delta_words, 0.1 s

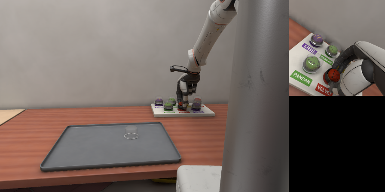R 215 281 1058, 0 100 3, -5 -3 100, 37, tips 22 37 176, 34 96 178, 9 94 177, -14 59 84, -31 58 76. Base. Camera 1143, 0 22 97, 100 0 0

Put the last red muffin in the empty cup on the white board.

R right 0 open 18t500492500i500508500m500515501r500501505l501497504 B500500500
